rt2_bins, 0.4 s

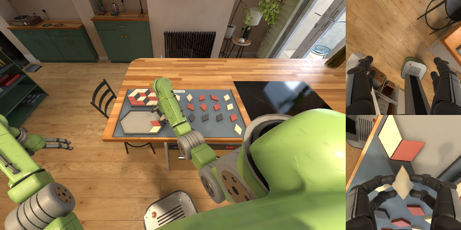R 562 -186 57, -1 0 -100, 97 23 -1, 26, tips 18 -23 131, 18 20 131, -18 20 131, -18 -22 131. L 508 381 153, 0 0 -100, 29 -96 0, 126, tips 18 74 147, 18 -74 147, -18 -74 147, -18 74 147. Base. Head -25 53. Camera 102 -30 713, 55 -25 -80, -42 -91 0

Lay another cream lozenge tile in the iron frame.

0 151 161 120 128 128 101 232 128 128 128 128 128 128 128 128 128 128 128 128 128 129 128 128 128 128 0 128 128 128 128 128 128 128 128 128 128 128 128 128 128 128 128 128
